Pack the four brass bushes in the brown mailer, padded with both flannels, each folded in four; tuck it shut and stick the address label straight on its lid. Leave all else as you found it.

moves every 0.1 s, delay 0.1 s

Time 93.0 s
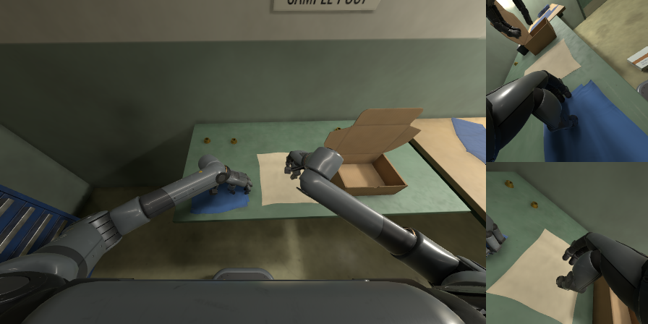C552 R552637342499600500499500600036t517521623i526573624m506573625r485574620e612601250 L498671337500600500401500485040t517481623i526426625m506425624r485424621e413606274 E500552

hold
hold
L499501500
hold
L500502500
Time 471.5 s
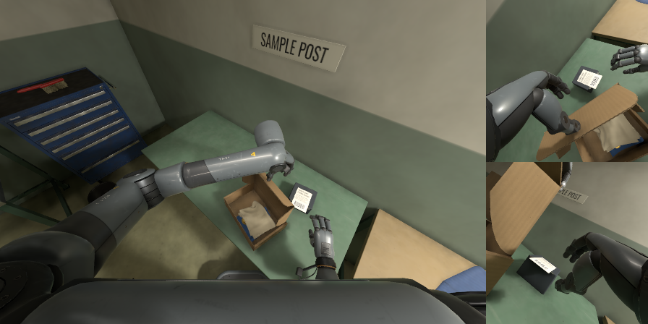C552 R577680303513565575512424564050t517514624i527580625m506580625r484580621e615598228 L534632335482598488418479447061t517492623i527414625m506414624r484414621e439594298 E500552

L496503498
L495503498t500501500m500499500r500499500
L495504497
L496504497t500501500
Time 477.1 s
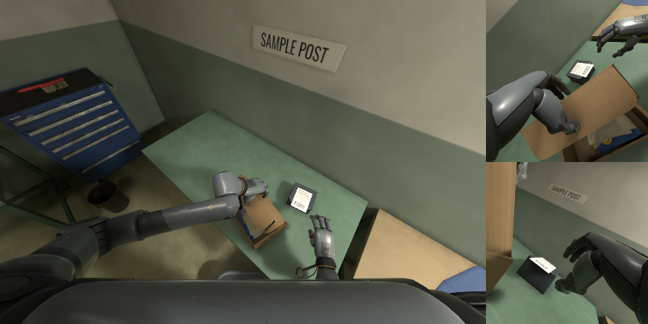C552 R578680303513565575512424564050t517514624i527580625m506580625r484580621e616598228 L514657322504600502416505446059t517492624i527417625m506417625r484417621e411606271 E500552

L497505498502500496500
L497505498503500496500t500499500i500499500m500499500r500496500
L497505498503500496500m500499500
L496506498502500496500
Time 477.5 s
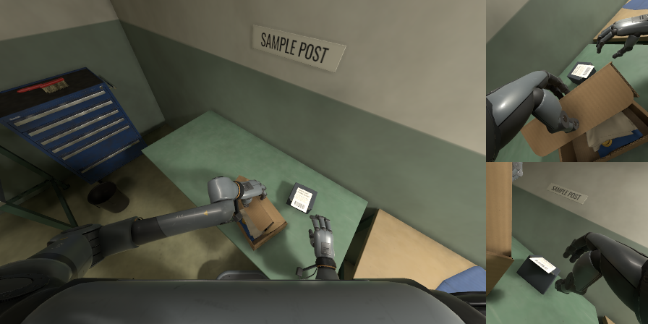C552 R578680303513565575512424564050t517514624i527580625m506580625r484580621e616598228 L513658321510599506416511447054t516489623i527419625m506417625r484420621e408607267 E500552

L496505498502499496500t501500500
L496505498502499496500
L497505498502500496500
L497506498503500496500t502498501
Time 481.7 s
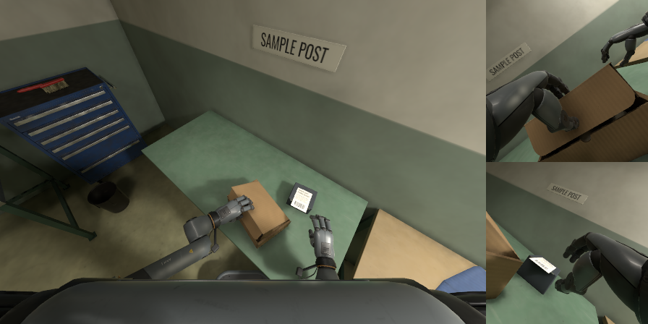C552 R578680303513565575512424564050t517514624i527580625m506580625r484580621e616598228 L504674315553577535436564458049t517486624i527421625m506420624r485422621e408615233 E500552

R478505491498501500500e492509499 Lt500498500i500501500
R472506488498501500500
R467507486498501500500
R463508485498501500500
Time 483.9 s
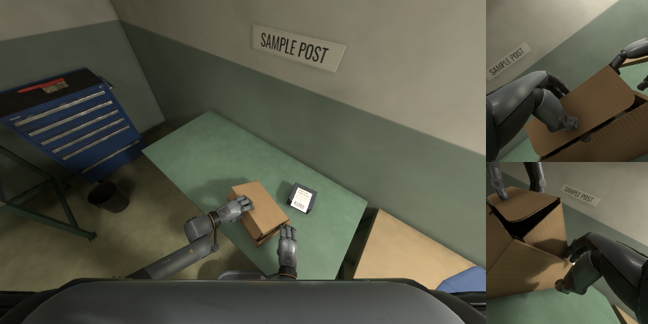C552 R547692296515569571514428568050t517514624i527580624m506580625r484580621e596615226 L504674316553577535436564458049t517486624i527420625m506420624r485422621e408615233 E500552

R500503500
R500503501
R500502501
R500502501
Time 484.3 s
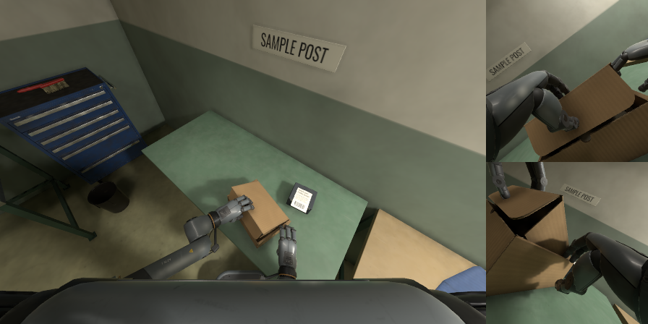C552 R547693296515569571514428568050t517514624i527581625m506580625r484580621e595616226 L504674316553577535436564458049t517486624i527420625m506420624r485422621e408615233 E500552

R500503501
R500503501i500499499
R501504501
R501504501i500497499
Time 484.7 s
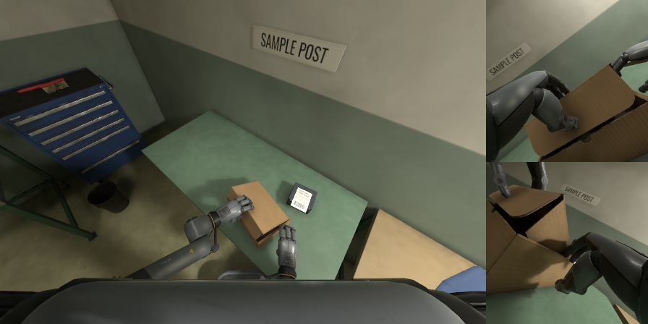C552 R547694296515569571514428567051t517514624i527582625m506580625r484580621e595616227 L504674316553577535436564458049t517486624i527420625m506420624r485422621e408615233 E500552

R500504501
R500505501i500495500
hold
R501499501i499493500
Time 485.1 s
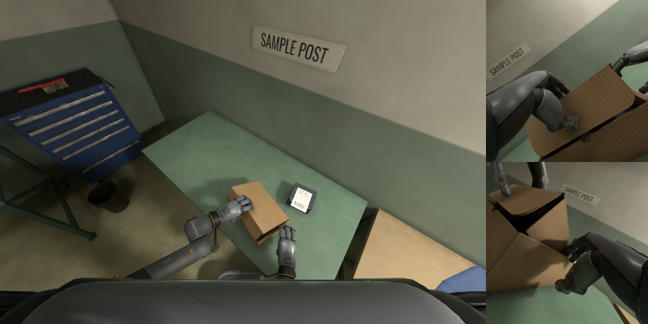C552 R547695296515568571515427567052t517514624i527584624m506580625r484580621e594617227 L504674316553577535436564458049t517486624i527420625m506420624r485422621e408615233 E500552

Ri499492500
R501501500499500500500i499492500
hold
hold
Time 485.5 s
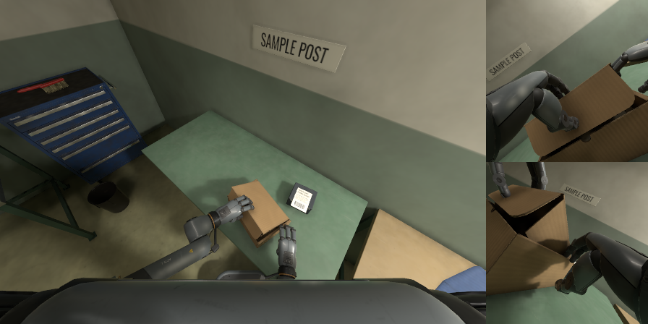C552 R547694296515569571515427567051t517514624i527581624m506580625r484580621e594616226 L504674316553577535436564458049t517486624i527420625m506420624r485422621e408615233 E500552

R500502500
Ri499493500 L501501501501500498500
R500503500 L501501501503500495500
L501502501504500493500t500494499i500503500m500502500
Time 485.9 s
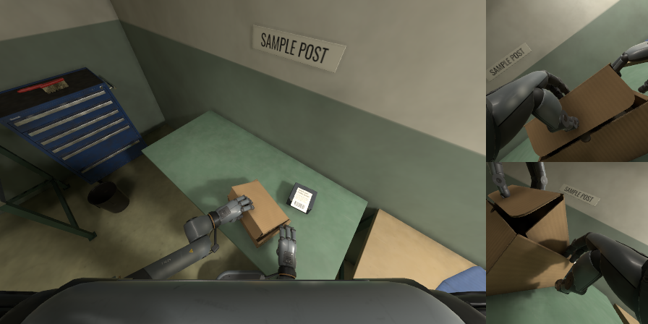C552 R547694296515569571515427567050t517514624i527581625m506580625r484580621e594616227 L504675316554576536436565458049t517486624i527420625m506420624r485422621e408615233 E500552

L502502502504500493500t500492499i500504500r500501500
L502502502504500494500t501492499i500504500m500502500
Ri499492500 L502502502504500494500t501492499i500505499m500503499
L502502502503500495500t501491499i500505499r500501500
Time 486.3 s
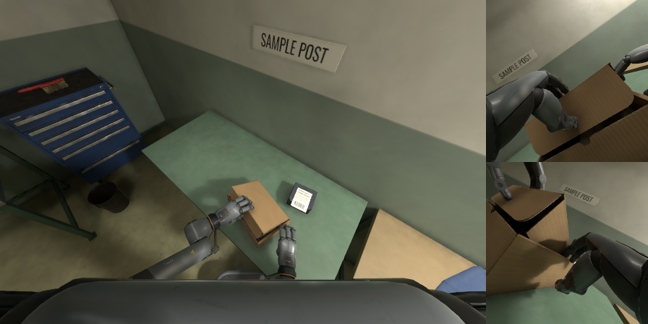C552 R547694297515568571515427567051t517514624i527581625m506580625r484580621e594616227 L505675316561569540442573462046t516484623i526422625m506421625r485422621e411617233 E500552

Li500505499
Ri499492499 L501501501501500499500t501493500i500504500m500502500
L501501501t501496500i500502500
Ri499492499 Lt500497500m500501500
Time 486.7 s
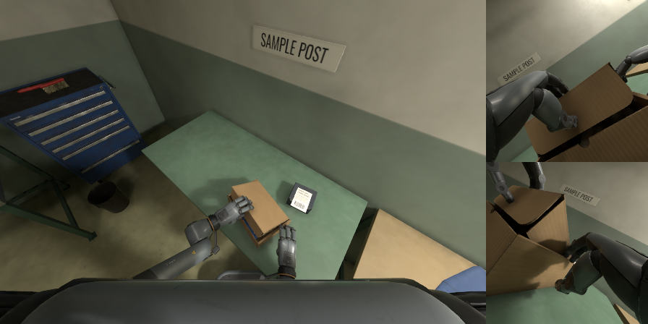C552 R547694297515568572515427567050t517514624i527581625m506580625r484580621e594616227 L505675316564565542446576465043t517482623i526423624m506422624r485423621e412618233 E500552

Ri499492499 Lt500498500i500501500
Lt500499500
L501502501500500499500m500500501
L500505501501500497500t500499500
L500506501501500497500
L500506501501500497500t500499500i500501500
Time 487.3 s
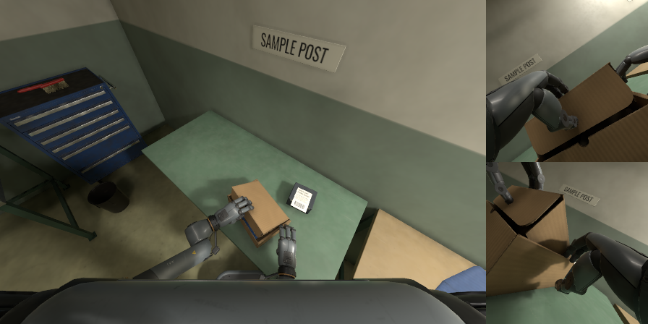C552 R547694297515568571515427567050t517514624i527580625m506580625r484580621e594616227 L505676316565563543447578465044t516483624i526423625m506422625r485423621e413618233 E500552

L500506501502500497500m500500499
L500507501502500497500i500500501
L499506501501500498500
L499506501501500498500
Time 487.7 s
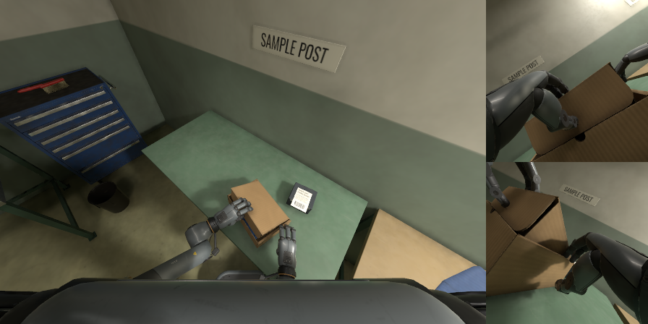C552 R547694297515568571515427567050t517514624i527580625m506580625r484580621e594616227 L505678316567559544451581467045t516483624i526422625m506422624r485423621e414619234 E500552

L500505500t500499500i500501499
Ri499492500 L499504500498500503500t499500500
L498503500496500507500t500501500i500500499m500499500r500499500
L498502499494500510500t500502500i500499500m500498500r500498500
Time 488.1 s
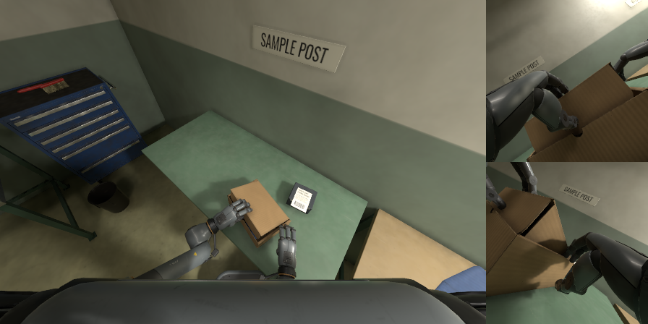C552 R547694297515568571515427567050t517514624i527580625m506580625r484580621e594616227 L504680315567560544450580467046t516484624i526422625m506422624r485423621e415619234 E500552

L498502499493500511500t500501500m500499500
L497502499493500511500t500502500i500499500m500499500r500498500
Ri499492499 L497502499494500509500t500505500i500496500m500495500r500495500
L498502499i500496500m500495500
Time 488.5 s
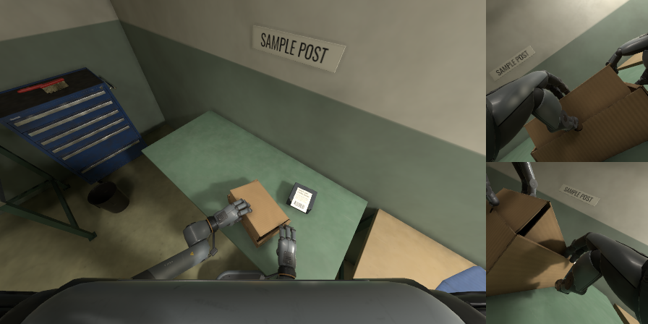C552 R546694297515568572515427567050t517514624i527580625m506580625r484580621e594616227 L502681315557573538439568460050t516485624i527419625m506419624r484420621e410617233 E500552

Li500497500m500496500
hold
hold
R506497496t500505500i500497500m500495500r500495500 L501500501498501502500m500501500
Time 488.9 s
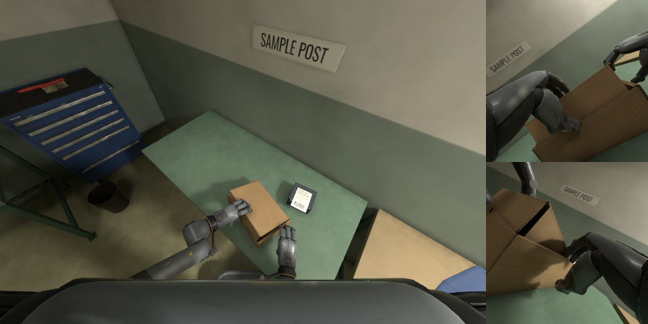C552 R547694297515568572515427567050t517514624i527580625m506580625r484580621e594616227 L502681314554576536436565458059t516490624i527415625m506414624r484416621e409616233 E500552

R514491493499499499500m500498500r501494500 L500499501497501504500i500501500
R523491496502497499500t501506500i500497500 L500499500497500504500i500502500
R529494502505496499500t501508499i500496499m500498499r500499500 L500499499498500505500m500502500
R533499510507496498500t500501500i500498500m500497500 L500499499498500505500
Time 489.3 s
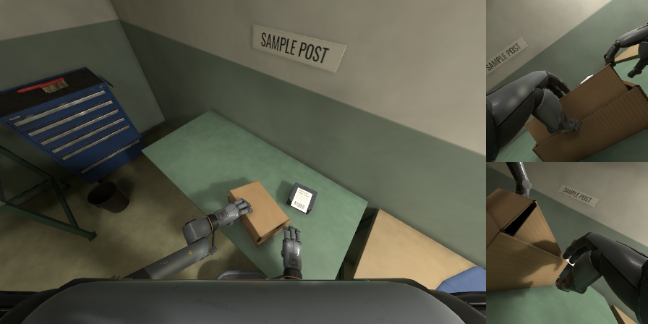C552 R552691295514568572513426566042t517518624i526576625m506578625r485575621e600613225 L502681314551580533434561456059t516490624i527415625m506414624r484416621e408615233 E500552

R533503519507496498500t500504500i500497500m500497500 L500499500497500504500i500503500m500502501
R531506525506497499500t499496500i500501500m500499500 L499500500497500504500
R527507527505498499500t500497500i500501500 L499500500497500505500i500503500
R522508527504499499500 L499500500497500505500m500502500
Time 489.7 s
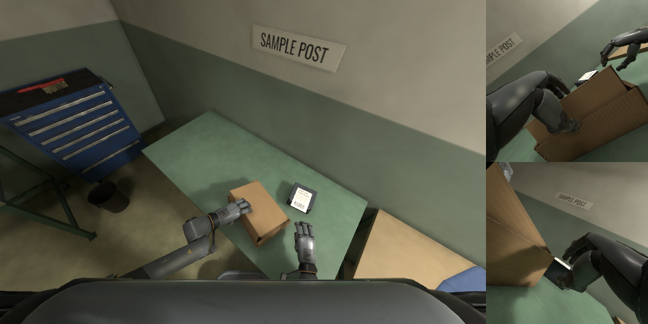C552 R566691302511560580507420559036t517522623i526573624m506575625r485575621e604610230 L501680313546584529430554454058t516490624i527415625m506415625r484416621e406614234 E500552

R516507526503499500500 L499499499497500504500
R507506525503499500500 L499499499497500504500i500503501
R500504522 L499499500498500504500
R498502513 L499500500i500503500
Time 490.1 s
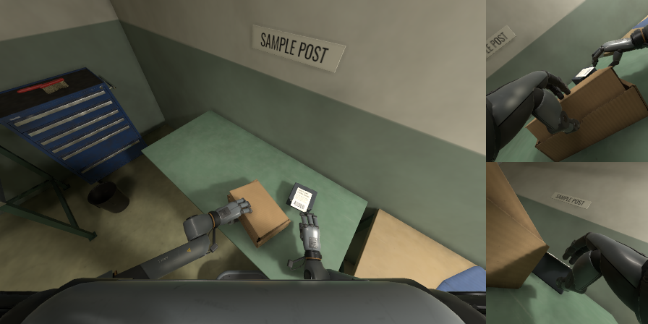C552 R573694314509555583506416554040t517519623i526575624m506575624r485575621e601612237 L501680313540588526427547451058t516490624i527416625m506415625r484416621e404613236 E500552

Lm500501499
hold
R500500499
hold
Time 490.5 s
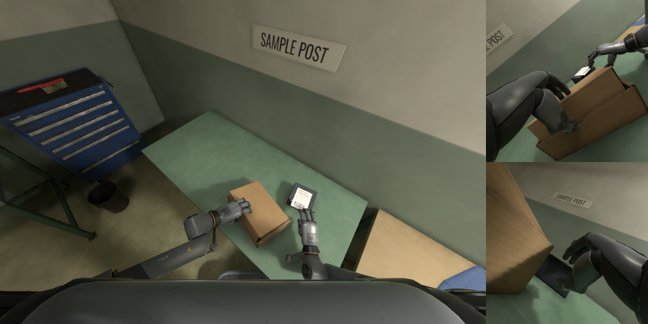C552 R572695317509555583506416554040t517519623i526575624m506575624r485575621e600613239 L501680313538589525426546451057t516490624i527417625m506416624r484416621e404613236 E500552

Li500502500
R499501500 Lm500499500
hold
hold
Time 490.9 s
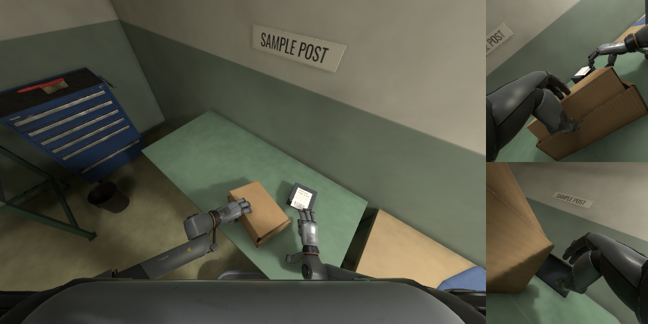C552 R572695317509555583506416554040t517519623i526575624m506575624r485575621e600613239 L501680313538589525426546451057t516490624i527417625m506416624r484416621e404613236 E500552

R500500501
Lm500501501
hold
Lm500501500
L500501500
L500502500
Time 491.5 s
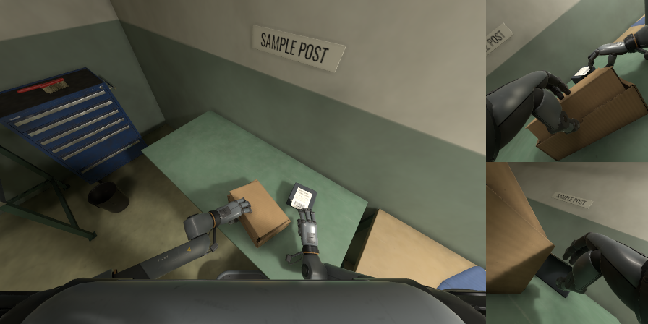C552 R572695318509555583506416554040t517519623i526575624m506575624r485575621e599613239 L501680313538589525426546451057t516490624i527417625m506416625r484416621e404613236 E500552

hold
Re503501500 L500503500i500502499e498502502
L500504500m500501500e498503502
R500499500 L499504500e499503501
